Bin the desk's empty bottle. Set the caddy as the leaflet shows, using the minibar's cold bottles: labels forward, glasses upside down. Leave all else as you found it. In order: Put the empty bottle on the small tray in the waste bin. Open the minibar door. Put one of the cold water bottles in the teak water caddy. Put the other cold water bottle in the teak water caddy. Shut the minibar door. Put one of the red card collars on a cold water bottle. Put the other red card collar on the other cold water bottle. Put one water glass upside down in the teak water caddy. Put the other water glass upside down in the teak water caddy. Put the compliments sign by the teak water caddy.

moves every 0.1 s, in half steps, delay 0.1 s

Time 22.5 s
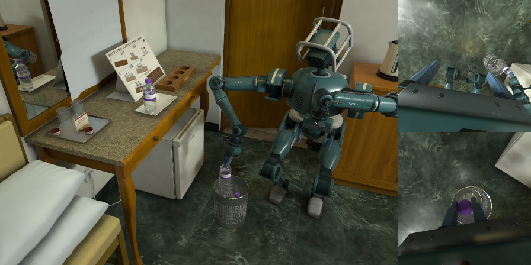C532 R541780619469594486460501592030e529685681 L624691535500600500411500546110e697647541

R504554509501506502500
R503576512500510500500
R502596511500512500500
R500608504500512500500
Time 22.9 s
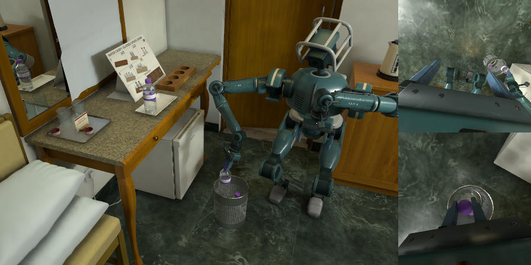C532 R541793622468594489465499594030e528689675 L624691535500600500411500546110e697647541

R500612500498512501500
R500612500497512499500
R501614502499510498500
R500612500
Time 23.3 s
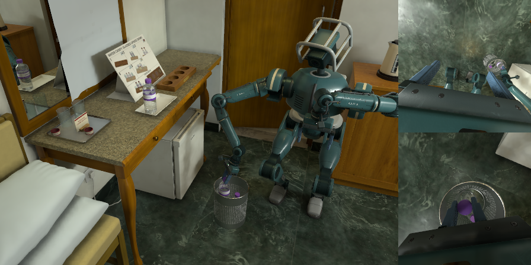C532 R541816622467594491474500597030e531702663 L624691535500600500411500546110e697647541

R502608499500502500500
R500600500
R500580500
R500560500e533542477
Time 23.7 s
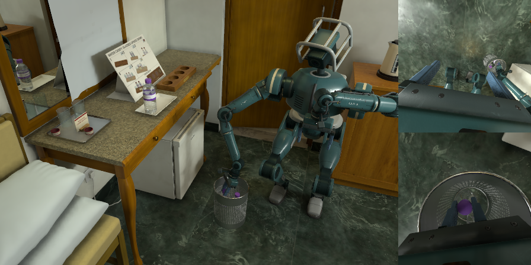C532 R541839622467594492476500597030e539718655 L624691535500600500411500546110e697647541

R500544500e526532481
R500538500e525528486
R498530501e521524491
R500524500
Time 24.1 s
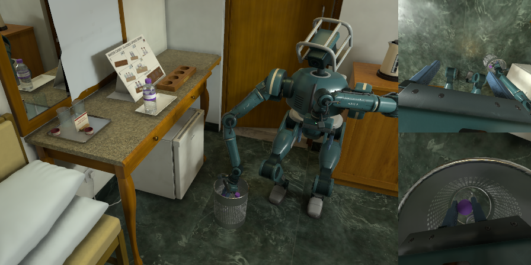C532 R542848622467594492476500597030e545726651 L624691535500600500411500546110e697647541

R500514500
hold
hold
hold
R500500500500500500515
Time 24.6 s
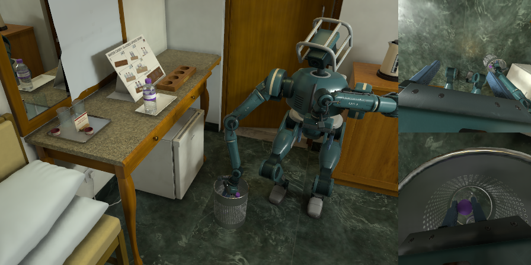C532 R542851622467594492476500597030e548729650 L624691535500600500411500546110e697647541

R500500500
hold
hold
hold
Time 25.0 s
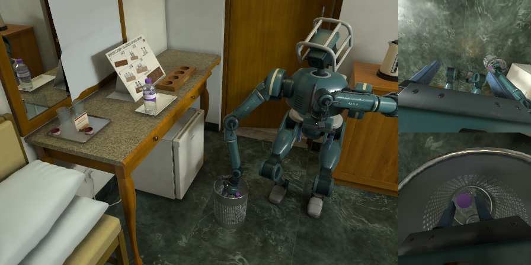C532 R541851622467594492476500597045e548729650 L624691535500600500411500546110e697647541

hold
hold
hold
hold
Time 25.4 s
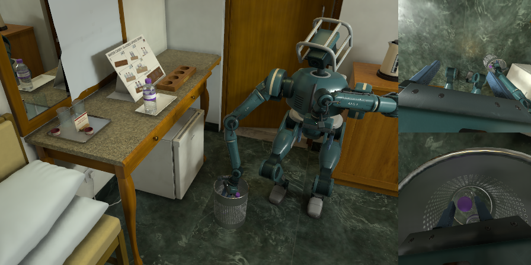C532 R541851622467594492476500597045e548729650 L624691535500600500411500546110e697647541

hold
R500490500
R500476500
R500452500
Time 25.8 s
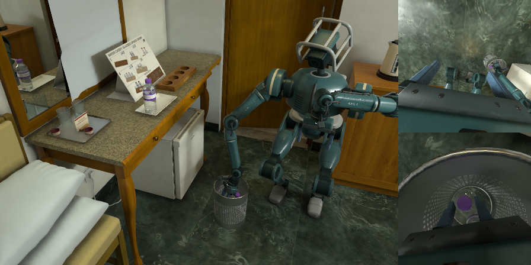C532 R542850622467594492476500597045e548728650 L624691535500600500411500546110e697647541

R500434500
R499414498
R500406500
R500408500
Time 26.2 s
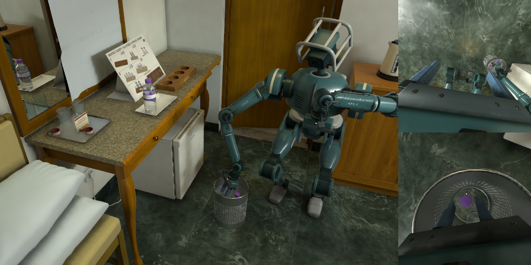C532 R542837622467594492476500597045e539719654 L624691535500600500411500546110e697647541

R501422502e470444524
R500442500
R500466500
R500484500
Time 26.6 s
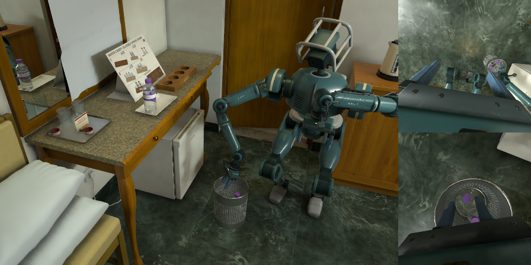C532 R542820622467594492475500597045e533707660 L624691535500600500411500546110e697647541

hold
R500500500
hold
B500500499
B500500492
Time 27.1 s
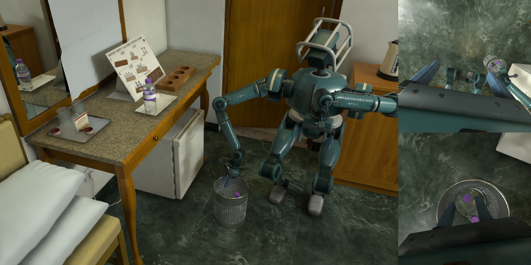C532 R542818622467594492475500597045e532706661 L624691535500600500411500546110e697647541

B500500480
B499500465
B498499451
B498499439
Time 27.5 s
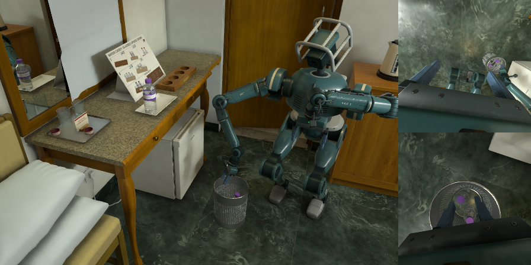C532 R540818631466594494482500598045e533706667 L616691538500600500415500552110e692647539

B498499430
B498499426
B498499424
B498499426
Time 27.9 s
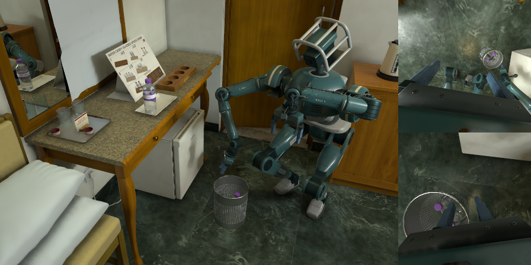C532 R539818657466594501503500600045e539706693 L594691550500600500427500569110e670647536

B498499430
B498499437
B498499446
B498499459
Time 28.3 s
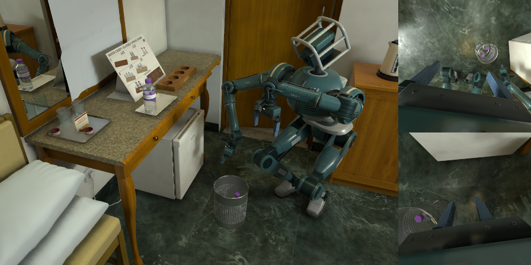C532 R543818681467594508522500597045e550706718 L576691566500600500442500582110e647647538

B499500474
hold
hold
hold
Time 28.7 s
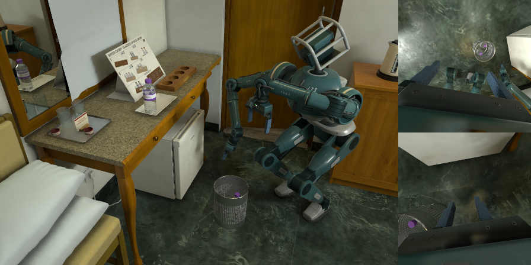C532 R545818689467594510528500596045e557706727 L571691572500600500447500585110e637647540

hold
hold
R493492497497508499540
R485480495496516500540
R472460490491530501540
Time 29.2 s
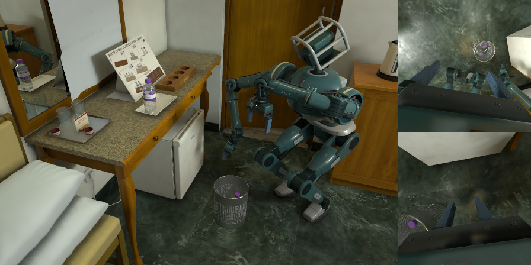C532 R545818689468594510530500595045e557705727 L571691572500600500447500585110e638647540

R459444484487546501540
R443426478482562502540
R434414476479572501538
R432408472478576502500
